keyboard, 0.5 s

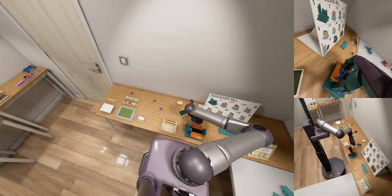R 432 873 334, 0 100 0, 97 0 -23, 20, tips 15 29 124, 23 65 125, 6 65 125, -10 43 56, -22 42 51. Base. Camera 1821, 0 83 55, 100 0 0

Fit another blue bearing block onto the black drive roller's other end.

> d71 r7 s68 e2 x15
